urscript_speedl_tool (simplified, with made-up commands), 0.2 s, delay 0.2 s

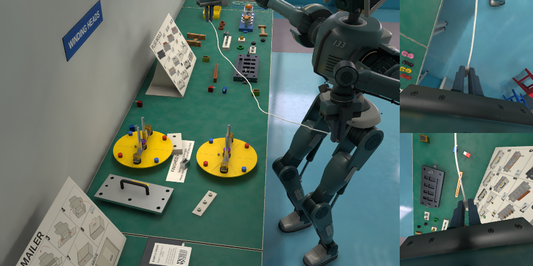R 43 802 1979, 0 100 -1, -93 0 -38, 10. L 420 802 1040, 3 99 -15, 98 -1 18, 10. Base. Camera 1135, 0 60 80, 100 0 0

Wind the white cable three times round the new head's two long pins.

right: speedl(in_tool([0.002, 0.002, -0.097, 0.00, 0.00, 0.00]), a=5)
right: rq_move(255)
left: speedl(in_tool([-0.015, 0.001, -0.096, 0.00, 0.00, 0.00]), a=5)
left: rq_move(255)
set_base([0.000, 0.000, 0.00])
